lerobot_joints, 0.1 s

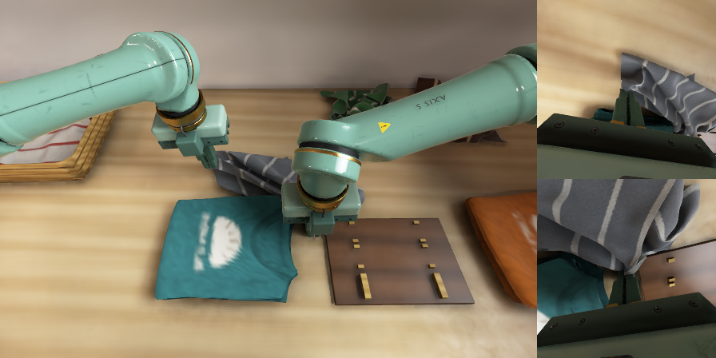R joints 111 23 -115 120 -119 84 -108, 399 -82 794, -1 -6 -100, 1 -100 6, 2. L joints 88 34 -78 105 111 -109 105, 520 114 843, 8 -10 -99, 1 -100 10, 2. Torso joints 214. Base. Head 0 54. Camera 195 0 1236, 58 0 -81, 0 -100 0
{"right_j1.pos": 110.5, "right_j2.pos": 22.6, "right_j3.pos": -114.5, "right_j4.pos": 120.0, "right_j5.pos": -119.5, "right_j6.pos": 84.3, "right_j7.pos": -107.8, "right_grip.pos": 2, "left_j1.pos": 88.3, "left_j2.pos": 33.8, "left_j3.pos": -77.6, "left_j4.pos": 105.1, "left_j5.pos": 110.8, "left_j6.pos": -109.1, "left_j7.pos": 105.1, "left_grip.pos": 2, "t1.pos": 213.6, "forward.pos": 0.0, "left.pos": 0.0, "turn_left.pos": 0.0, "pan.pos": 0.0, "tilt.pos": 54.4}

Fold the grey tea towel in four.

{"right_j1.pos": 111.1, "right_j2.pos": 22.9, "right_j3.pos": -114.3, "right_j4.pos": 120.5, "right_j5.pos": -119.8, "right_j6.pos": 84.4, "right_j7.pos": -107.5, "right_grip.pos": 0, "left_j1.pos": 88.2, "left_j2.pos": 34.2, "left_j3.pos": -77.4, "left_j4.pos": 105.8, "left_j5.pos": 110.4, "left_j6.pos": -108.8, "left_j7.pos": 105.2, "left_grip.pos": 5, "t1.pos": 213.4, "forward.pos": 0.0, "left.pos": -0.2, "turn_left.pos": 0.0, "pan.pos": 0.0, "tilt.pos": 54.4}
